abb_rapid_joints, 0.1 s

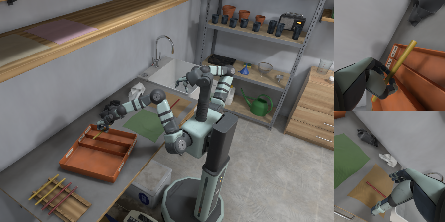R joints 170 52 68 128 84 -28 -16, 362 -222 1104, 1 1 -100, 100 0 1, 81, tips 13 -10 103, 18 89 104, 3 90 105, -11 90 102. L joints 146 -13 -41 104 -27 -9 3, 545 372 976, -1 20 -98, -98 -19 -2, 2, tips 15 -27 90, 15 -47 92, 6 -37 55, -8 -35 49. Torso joints 624. Base. Camera -451 980 2039, 48 -62 -62, -77 -64 3
T_ROB_R: MoveAbsJ [170.5,51.6,68.3,128.4,83.9,-28.4,-16.3], vmax, fine, tool0;
T_ROB_R: g_MoveTo 80.6;
T_ROB_R: Set_thumb [12.5,-10.3,103.3];
T_ROB_R: Set_index [17.7,89.0,104.3];
T_ROB_R: Set_middle [3.3,89.6,105.3];
T_ROB_R: Set_ring [-10.5,89.9,102.2];
T_ROB_L: MoveAbsJ [145.6,-13.0,-41.0,103.6,-27.0,-8.9,3.4], vmax, fine, tool0;
T_ROB_L: g_MoveTo 2.3;
T_ROB_L: Set_thumb [14.5,-27.4,90.2];
T_ROB_L: Set_index [15.4,-47.4,91.7];
T_ROB_L: Set_middle [5.5,-37.2,54.8];
T_ROB_L: Set_ring [-8.3,-34.9,48.5];
Set_torso [623.7];
Set_base [0.0,0.0,0.0];

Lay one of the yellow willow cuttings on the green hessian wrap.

T_ROB_R: MoveAbsJ [170.5,51.5,68.3,128.3,83.9,-28.4,-16.3], vmax, fine, tool0;
T_ROB_L: MoveAbsJ [150.1,-15.0,-30.3,105.6,-18.2,-11.2,5.3], vmax, fine, tool0;
T_ROB_L: g_MoveTo 0.0;
T_ROB_L: Set_thumb [15.4,-30.3,88.9];
T_ROB_L: Set_index [15.9,-43.8,90.0];
T_ROB_L: Set_middle [5.5,-37.3,54.8];
T_ROB_L: Set_ring [-8.3,-35.0,48.5];
Set_base [0.0,-0.1,0.0];
